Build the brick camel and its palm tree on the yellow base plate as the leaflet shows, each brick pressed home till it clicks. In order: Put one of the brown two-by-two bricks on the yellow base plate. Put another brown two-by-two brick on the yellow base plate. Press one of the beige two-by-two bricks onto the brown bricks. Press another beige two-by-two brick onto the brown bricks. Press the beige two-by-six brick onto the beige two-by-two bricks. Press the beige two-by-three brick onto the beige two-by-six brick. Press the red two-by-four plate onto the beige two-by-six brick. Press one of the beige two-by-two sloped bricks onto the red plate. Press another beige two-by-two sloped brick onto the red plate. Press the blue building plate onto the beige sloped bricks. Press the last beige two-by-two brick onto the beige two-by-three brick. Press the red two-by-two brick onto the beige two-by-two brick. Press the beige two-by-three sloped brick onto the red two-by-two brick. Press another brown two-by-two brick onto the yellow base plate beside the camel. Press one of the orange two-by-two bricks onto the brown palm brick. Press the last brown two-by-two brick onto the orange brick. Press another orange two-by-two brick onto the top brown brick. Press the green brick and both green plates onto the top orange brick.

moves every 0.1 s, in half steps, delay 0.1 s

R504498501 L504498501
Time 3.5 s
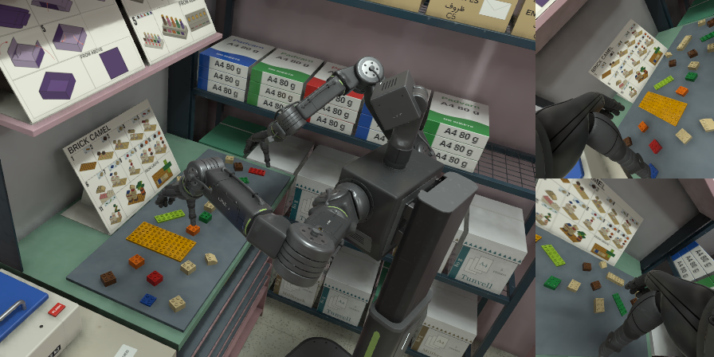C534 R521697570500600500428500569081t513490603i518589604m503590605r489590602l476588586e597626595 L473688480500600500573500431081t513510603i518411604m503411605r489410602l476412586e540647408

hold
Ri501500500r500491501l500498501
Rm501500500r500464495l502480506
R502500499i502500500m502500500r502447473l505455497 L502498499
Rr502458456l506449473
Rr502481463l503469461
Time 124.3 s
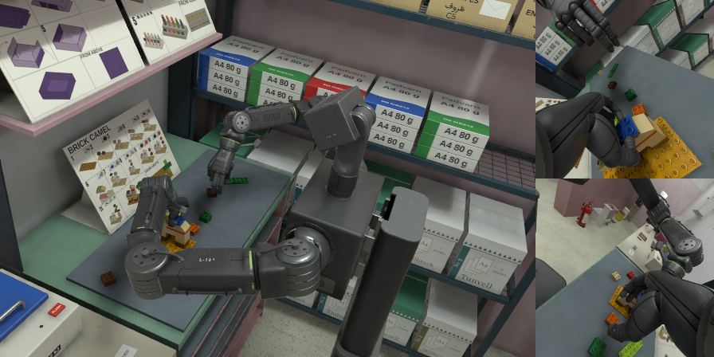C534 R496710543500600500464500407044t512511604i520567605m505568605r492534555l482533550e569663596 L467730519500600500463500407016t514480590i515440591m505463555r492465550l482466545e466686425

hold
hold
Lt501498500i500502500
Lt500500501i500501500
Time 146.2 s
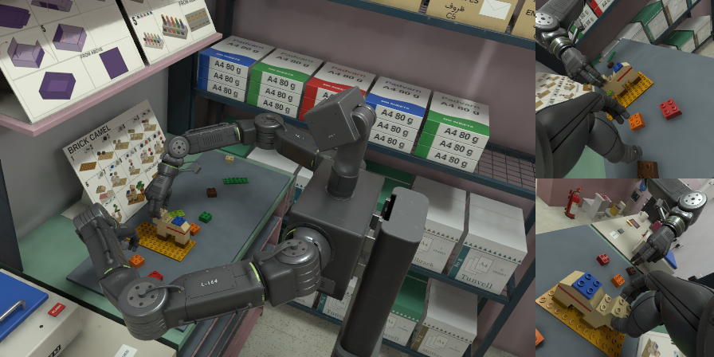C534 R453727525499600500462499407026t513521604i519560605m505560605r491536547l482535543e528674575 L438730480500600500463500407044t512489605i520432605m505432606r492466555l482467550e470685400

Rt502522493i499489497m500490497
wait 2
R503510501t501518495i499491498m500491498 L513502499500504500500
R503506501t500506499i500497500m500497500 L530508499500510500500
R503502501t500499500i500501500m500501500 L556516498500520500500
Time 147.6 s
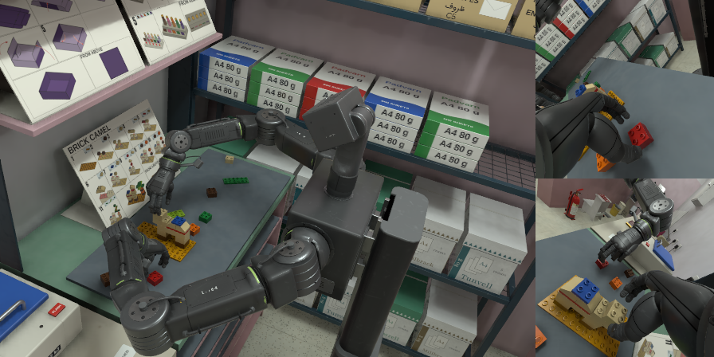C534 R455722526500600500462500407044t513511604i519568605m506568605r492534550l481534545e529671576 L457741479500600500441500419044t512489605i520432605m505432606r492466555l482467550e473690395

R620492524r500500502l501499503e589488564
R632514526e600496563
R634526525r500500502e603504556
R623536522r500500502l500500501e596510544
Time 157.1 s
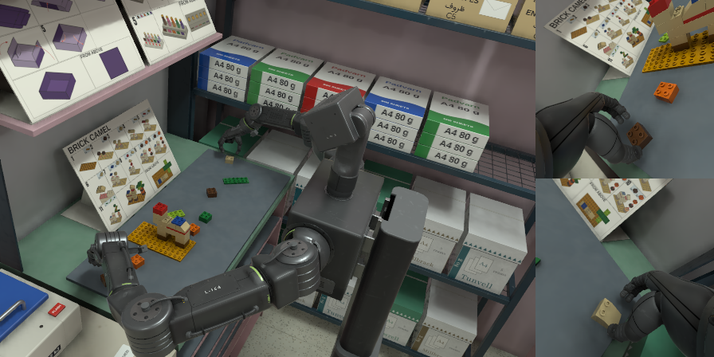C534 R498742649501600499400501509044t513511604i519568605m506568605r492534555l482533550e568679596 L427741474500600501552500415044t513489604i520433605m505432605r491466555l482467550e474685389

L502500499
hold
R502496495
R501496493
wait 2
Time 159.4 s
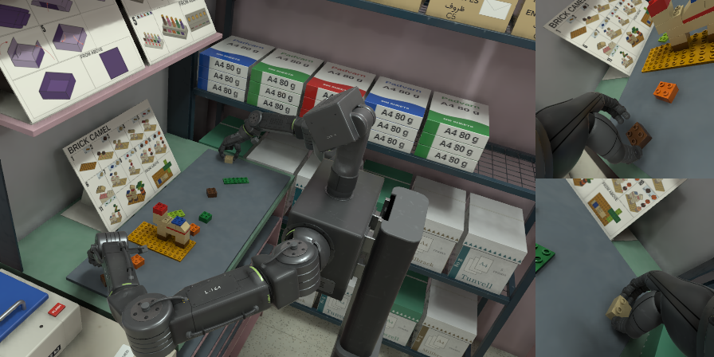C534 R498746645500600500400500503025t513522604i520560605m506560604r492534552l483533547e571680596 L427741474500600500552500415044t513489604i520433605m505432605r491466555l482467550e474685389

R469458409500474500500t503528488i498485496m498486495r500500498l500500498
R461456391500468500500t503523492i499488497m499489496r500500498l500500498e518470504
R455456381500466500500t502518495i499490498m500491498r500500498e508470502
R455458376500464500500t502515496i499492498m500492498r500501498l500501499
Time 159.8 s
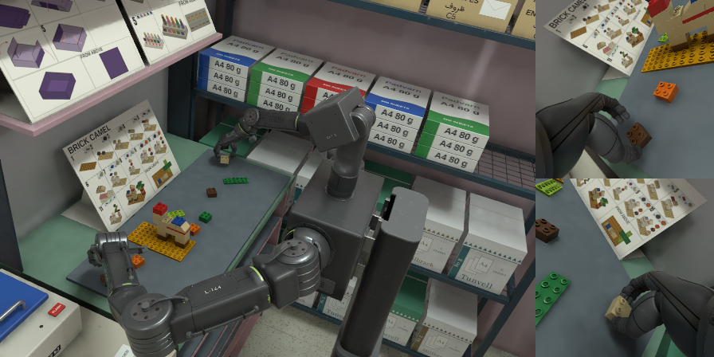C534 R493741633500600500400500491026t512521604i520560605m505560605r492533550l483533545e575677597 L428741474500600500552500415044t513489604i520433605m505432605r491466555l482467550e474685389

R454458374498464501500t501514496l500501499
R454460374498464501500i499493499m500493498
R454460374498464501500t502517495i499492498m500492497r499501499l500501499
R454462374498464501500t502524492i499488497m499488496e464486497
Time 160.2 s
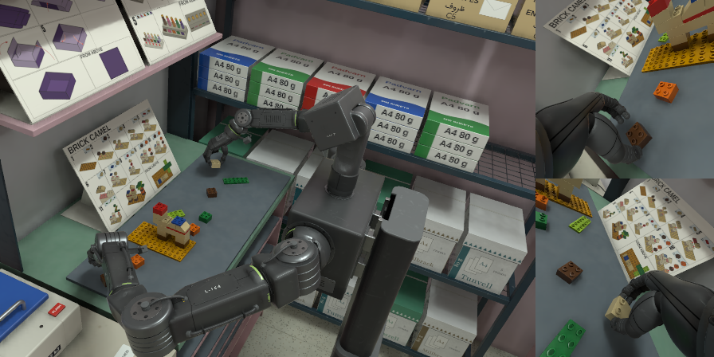C534 R485734612500600501404500471027t513521604i520560605m505560605r492534548l482534544e575673597 L427741474500600500552500415044t513489604i520433605m505432605r491466555l482467550e474684389

R454462374498464501500t503528490i498485496m499486495e457484497
R454464374500464500500t503530488i498484495m499485494r500501499l500501499
R455464376499464498500
R455464376500464500500t503528489i499485496m500486495
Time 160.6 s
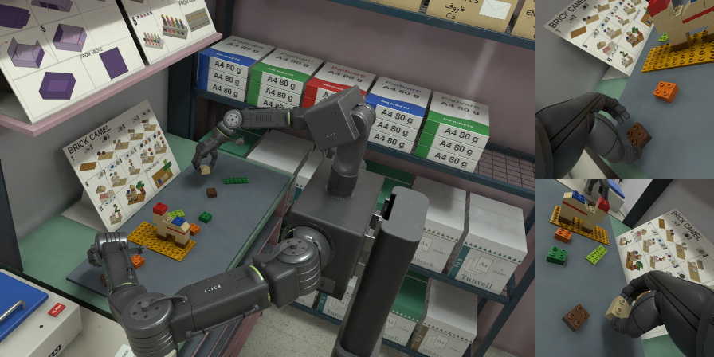C534 R476727589499600501414500449026t513521604i519559605m505559605r491535547l482535543e567670596 L427741474500600500552500415044t513489604i520433605m505432605r491466555l482467550e474684389

R455464376498464501500t503526490i499486496m500487495e433488483
R454466374498464501500t502524492i499488497m500488496e428486479
R454466374498464501500t502521493i499489497m500490496e418486473
R456468373500464500500t502519494i499490498m500491497e418490469
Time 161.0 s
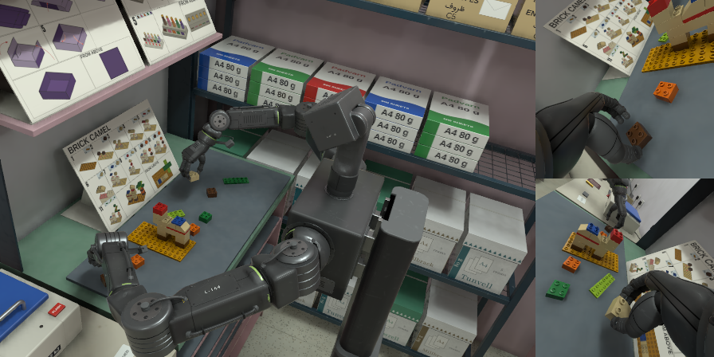C534 R469722571499600500425500434026t513521604i520559605m505559605r492536547l482535542e559669594 L427741474500600500552500415044t513489604i520433605m505432605r491466555l482467550e474684389

R455468376500464500500t501517495i499491498m500492497e414492462
R457470375500464500500i499492498e413492455
R455472376498464501500t501516496e410490447
R456472378498464501500t502519495i499490498m499491497
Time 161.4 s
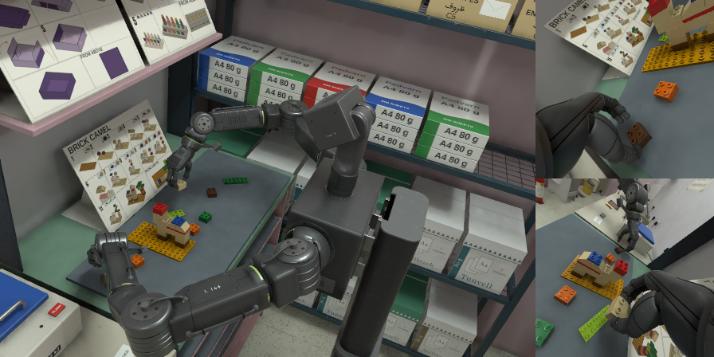C534 R461717549500600500441500419027t513521604i520560605m506560605r492536547l482535542e545667588 L427741474500600500552500415044t513489604i520433605m505432605r491466555l482467550e474684389

R458478386498468501500t502523492i499489497m499489496
R466486400500472500500t502525491i499488497m499488496
R478502430500480500500
R489514460t503526490i498486496m500487495
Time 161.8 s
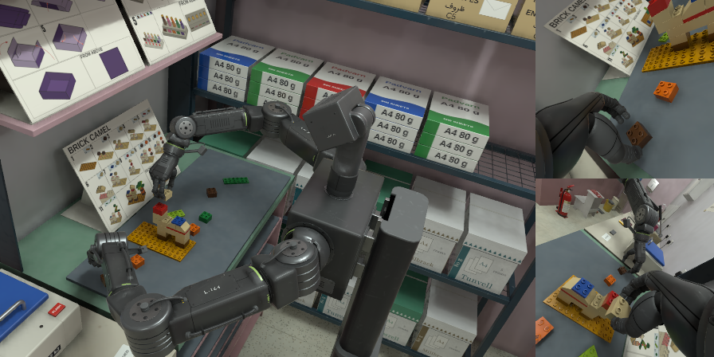C534 R454713530500600500458500409026t513521604i520560605m505560605r492536547l482535542e531666578 L427741474500600501552500415044t513489604i520433605m505432605r491466555l482467550e474684389

R497516483
R502510495499498503500t503525491i499487497m499488496
Rt502524492m499488496
Rt502522492i499488497m499489496
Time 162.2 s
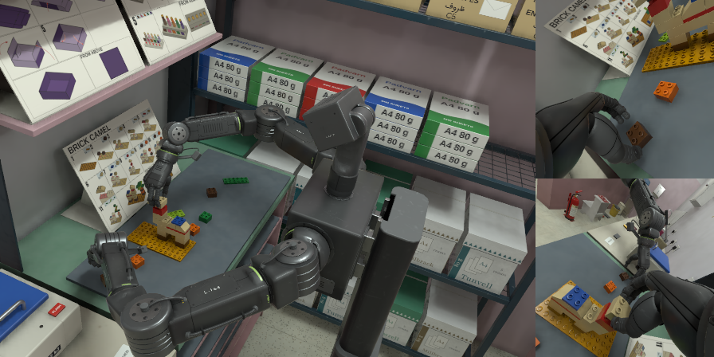C534 R452716524500600500462500407026t513521604i520560605m506560605r492536547l482535542e527667575 L427741474500600501552500415044t513489604i520433605m505432605r491466555l482467550e474684389

Rt502521493i499489497
Rt502519494i499490497m500491497
Rt502518495
Ri499491498
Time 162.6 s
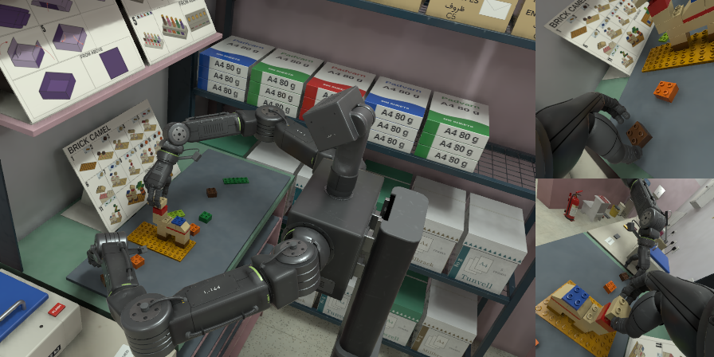C534 R452716524499600500463500407026t513521604i520560605m505560605r492536547l482535542e528668575 L427741474500600501552500415044t513489604i520433605m505432605r491466555l482467550e474684389

R505500504t502520494i499490498m499490497
Rt502521493
Rt502523492i498488497m499489496
Rt503525491i498487497m500488496
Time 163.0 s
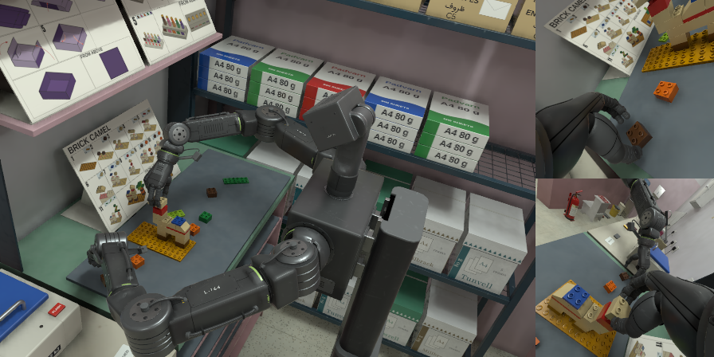C534 R452716525499600500463500407027t513521604i520560605m505560605r492536547l482535542e528668575 L427741474500600501552500415044t513489604i520433605m505432605r491466555l482467550e474684389

R503498501t503527490i498486496m500487495
Rt503528490i499485496m500486495
Rt503527490
Rt502525491i499487496m499488496
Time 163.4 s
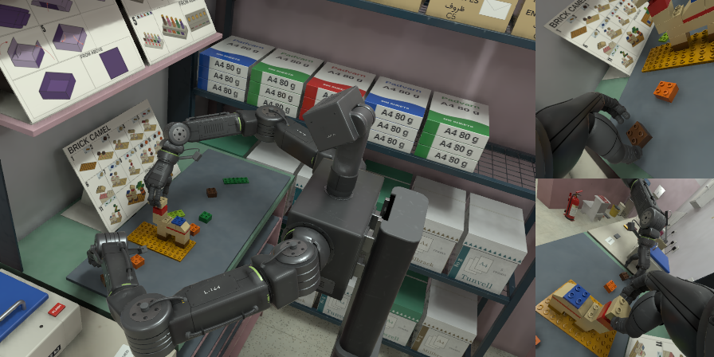C534 R452716525499600500463500407026t513521604i520560605m506560605r492536547l482535542e528668575 L427741474500600501552500415044t513489604i520433605m505432605r491466555l482467550e474684389

R504500500500498500500t502523492i498488497m499489496
R505502502t502521493i499489497m499490497
Rt502520494i499490498
R503504501t502519494m500491497
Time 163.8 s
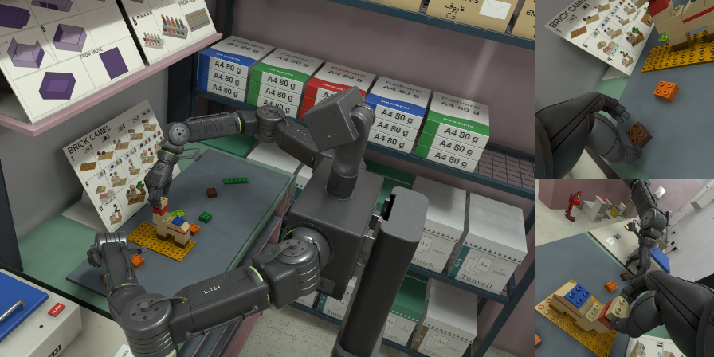C534 R453716525500600500463500407026t513521604i520560605m505560605r492536547l482535542e528668575 L427741474500600501552500415044t513489604i520433605m505432605r491466555l482467550e474684389

R503506501
R502510499t501518494
R503514501t501519494
R503518501t501521494i499489497m500490497
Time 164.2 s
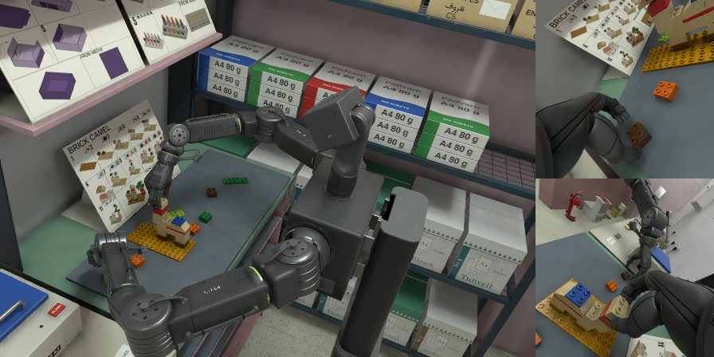C534 R453717525499600500463500407027t513521604i520560605m505560605r492536547l482535542e528668575 L427741474500600501552500415044t513489604i520433605m505432605r491466555l482467550e474684389

R503522501t502526491i499486496m500488496
R503524501t502528490m499487496e494508494
Rt503528489i498486496e495502496
Rt503529489i498486496m499487496
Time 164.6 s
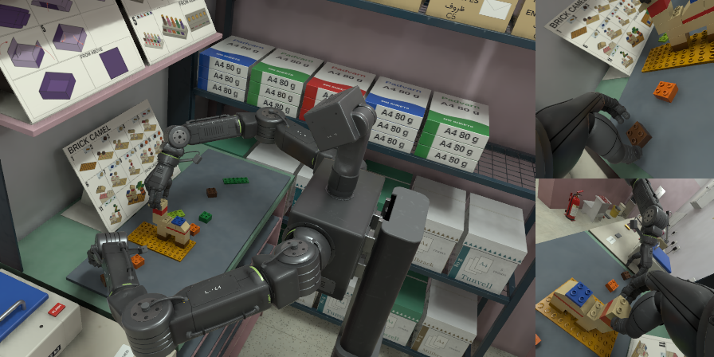C534 R453718525499600500463499407026t513521604i520559605m505559604r492536547l482535542e528669575 L428741474500600501552501415044t513489604i520433605m505432605r491466555l482467550e474684389

Rm500486495
Rt504531488i499485496
Rt504530488
Rt503524491i499488497m499489496
R503514501t501510498i499496499m500496499 L498512504498488501500
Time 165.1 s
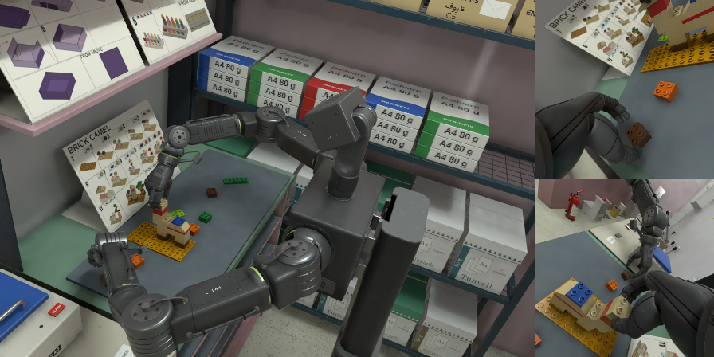C534 R453718525499600500463499407026t512521604i520559605m505559604r492536547l482535542e528668575 L428741474500600501552501415044t513489604i520433605m505432605r491466555l482467550e474685389

R503508501t500499500i500501500m500501500 L494526506498474501500t500498500i500502500m500502500
R503502501t500499500i500501500 L494534506498474501500t500492500i500508500m500507500
R503494501t500499500i500502500m500502500 L498532504t500496500i500503500m500503500
R504488500t500499500i500502500m500502500 L503522501t501483498i499508499m500507499r500500499l500500499
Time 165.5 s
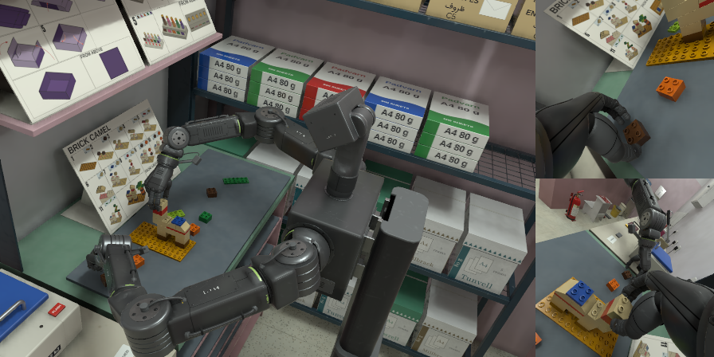C534 R453719525500600500463500407030t513519604i520561605m505561604r492536547l482535542e528669575 L426745475500600500562500421035t513485604i520437605m505437605r491466555l482467550e474686390

R504484500t500495500i500505500m500505500r500500501l500500501 L504512500t500498500i500504500m500503500r500500501l501500500
R504476500t500492500i500506500m500506500r500500503l500499503 Li500504500m500504500
R504466502t500494500i500504500r500499503l501497503 L503504501t501489498i500506499m500505499r500501500
R506452510500502500500m500502500r500498505l500499503 Lt503471490i498514496m499512496r500500497l500500498
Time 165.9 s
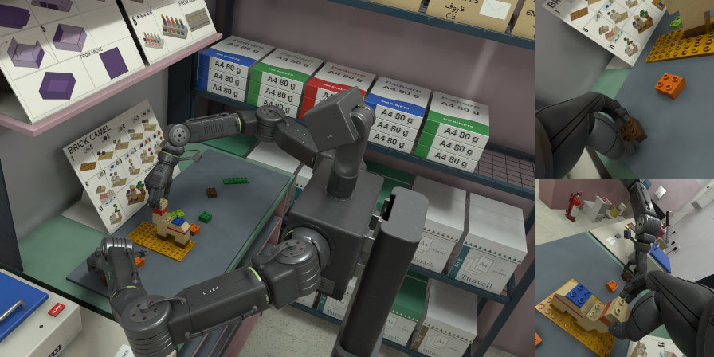C534 R453716525499600500463500407041t512513604i520567605m505567604r492535549l482534544e528668575 L426747475500600500563500422029t513482604i520440605m505440605r492466556l483467550e474688391

R515442522500508500500r500500503 Lt505458478i498520492m499518492
R530458549500520500500m500500501r500500503l500500501 L503492501500502500500t505459479i498520493
R544486578500532500500l500500501e570486554 L502480508500504500500i498521493m500519492r500500498l501500498
R556516599499540498500r500500502l500500501e586496562 L505468525500516500500t505462481i497521493m500518493r500500498
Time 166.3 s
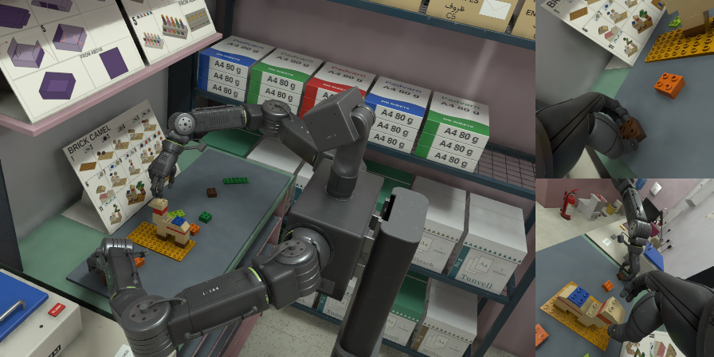C534 R455709530499600500457500410044t512511604i520567605m505568605r492535553l482533547e531664578 L426747475500600500562500422025t513478604i520441605m505440604r492466553l482467548e474688391

R562532605499542498500l500500501e594502560 L510464545500528500500t504467485i497518494m499516494r500500498l501500498
R564544604499544498500l500500501e594508552 L512468558500538500500t504473490i498515496m498513496r500500498l500500498
R561548603500542500500r500499501l501500501 L512472565500544500500t503478493i499512497m499510497r500500498
R560552602500542500500l501500501 L513478567501546502500t502481495i499510498m500509498r500500498l500500498
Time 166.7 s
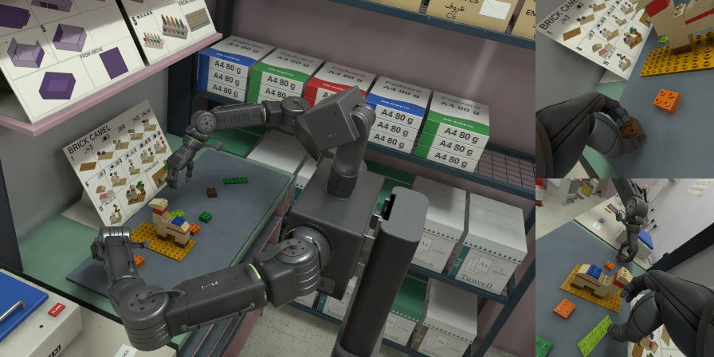C534 R465714548500600500436500423044t512511604i520567605m505568605r492535554l481533548e547664589 L428742482500600499549500413026t513479604i520440605m505440605r492466550l483467545e472686395

R559554600500542500500l501499502 L512480565501546502500t502484495i499509498m500507498r500499498e480496562
R559558600499542498500l500500501 L512482565500544500500t501485496i499508498l500499499
R559560600499542498500l500500501 L512484565500544500500t501486496m500506498
R558560598502540499500 L512488565502544499500t502481494i499510497m500508497r500499499
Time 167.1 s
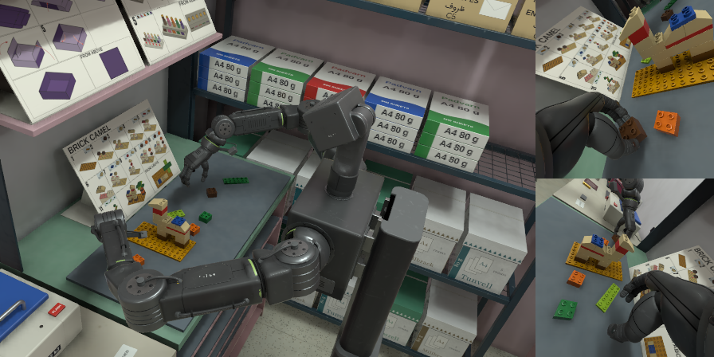C534 R475724565500600499419499442044t512511604i520567605m505568605r492534555l482533550e563667595 L429739493500600499524499403027t513480604i520440605m505440605r492465548l482467544e468685404

R556562595502540499500e565516509 L512490565503544501500t502475491i499513497m500511496l500499499
R550560584502536499500e551512505 L512492565501544502500t503471489i499516496m499514495
R543556572500530500500 L512494565501546502500t503468486i498517495m499515494r499499499
R531548551500522500500 L512496565500546500500t503469487
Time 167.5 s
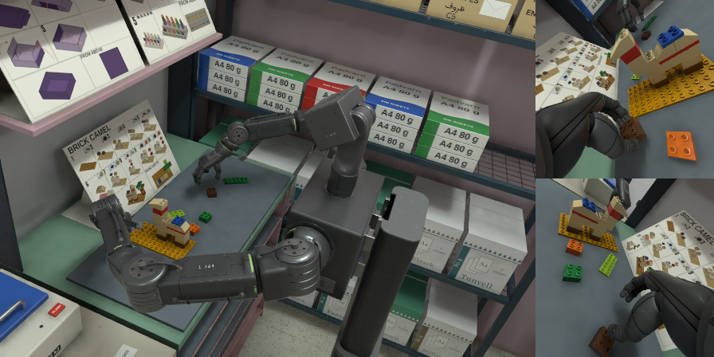C534 R483734581500600499408500461044t512511604i520567605m505568605r492534555l482533550e575670597 L430737505499600500498500400026t513479604i520441605m505441605r492465547l482465543e467686417

R520538530 L513502564500544500500t503472489i498515496m500513495
R510524513502506499500 L512512562501542502500t502475491i499514496m500512496
L512522558501540502500t502478493i499512497m500510497
L509530541501530502500t502482495i499510498m500508498
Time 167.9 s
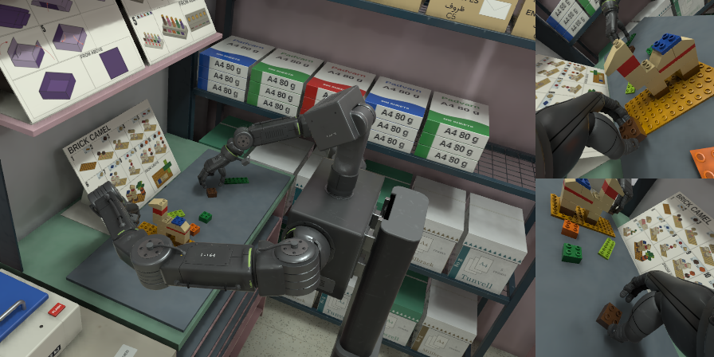C534 R487741587500600499405500469044t512511604i520567605m505568605r492534555l482533550e578672597 L432739516500600500472500404026t513479604i520441605m505440605r491464547l482465543e467688433

L507534521t501484496i499509498m500507498
R502498496 L505524504t501486496i499508498m500506498
Lt501487496i499507498
L502504496500500500500t501484496i499508498m499507498
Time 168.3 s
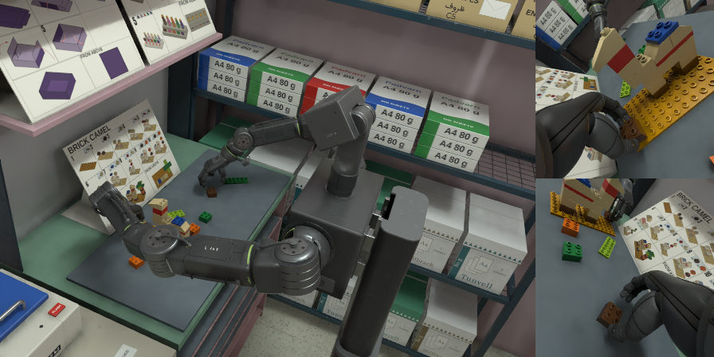C534 R487741587500600500405500469044t512511604i520567605m505568605r492534555l482533550e578672597 L433744521499600500462500407027t513480604i520440605m506440605r491464547l482465543e470690444

Lt502477493i499512497m499510497
Lt504468487i498517495m499515494
Lt504467486
Lt503468487i498518495m500516494
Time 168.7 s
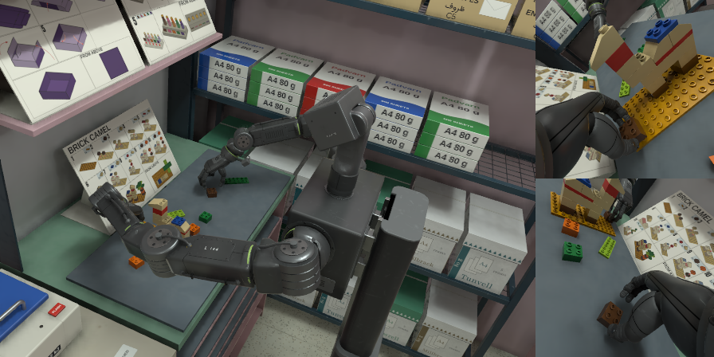C534 R487741587500600500405500469044t512511604i520567605m505568605r492534555l482533550e578672597 L433744521500600500462500407026t513479604i519441605m505441605r491464547l482465543e471690445

R500498496 Lt503470487i499517495m500515494
R499498494 L502496495t502473490i499515496m500513495
R499498494 Lt502477493i499512497m499511497
Lt501481494i498510497m499509497
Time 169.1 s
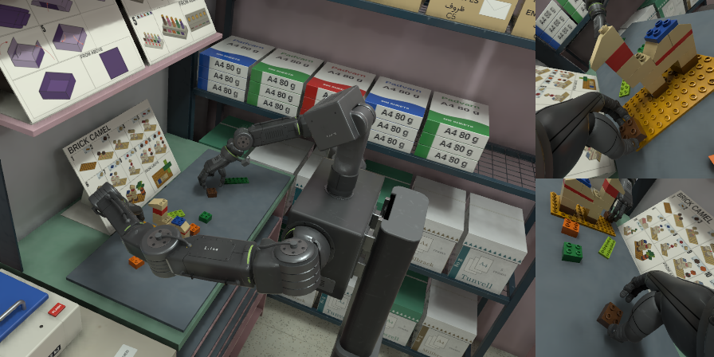C534 R487741587500600500405500469044t512511604i520567605m505568605r492534555l482533550e578672597 L433744520499600500462500407026t513479604i520441605m506441605r491464547l482465543e471690445

Lt501485496i499508498m499507498
Lt501487497i499507499m500506498
hold
Lt501483495i499509498m500508497
